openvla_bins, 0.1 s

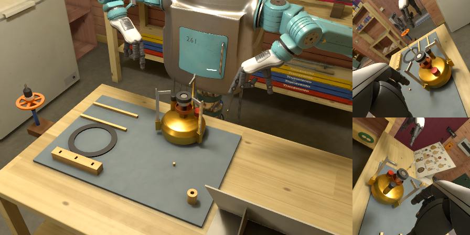R -141 -194 1121, -2 77 63, 59 52 -62, 58, tips 15 -2 126, 17 98 126, 6 43 87. L 218 -79 989, -1 77 64, 100 -1 4, 72, tips 15 12 123, 15 -105 124, 6 -44 74. Base. Camera 792, 1 -77 -64

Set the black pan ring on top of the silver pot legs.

128 128 128 128 128 128 188 128 128 128 128 128 128 128 128 128 128 128 128 128 128 128 190 128 128 128 128 128 128 128 128 128 128 128 128
